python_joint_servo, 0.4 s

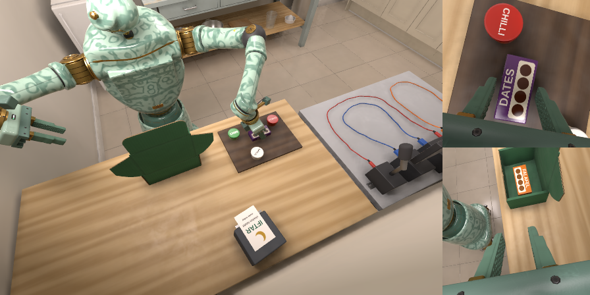R joints 126 59 -72 86 -96 127 -93, 528 -275 277, -1 58 -82, 100 2 1, 35. L joints 132 43 -125 90 -125 107 -82, 601 372 37, 0 41 -91, 100 0 1, 57. Torso joints 148. Base. Camera 1039 37 752, -50 18 -84, 38 92 -3
right.servo_j([2.205, 1.030, -1.263, 1.507, -1.678, 2.209, -1.624])
right.gripper.move(0.035)
left.servo_j([2.312, 0.755, -2.183, 1.568, -2.177, 1.861, -1.429])
left.gripper.move(0.057)
torso.move(0.148)
base.move(0.000, 0.000, 0.000)

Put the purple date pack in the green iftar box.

left.servo_j([2.296, 0.758, -2.188, 1.566, -2.186, 1.847, -1.420])
left.gripper.move(0.052)
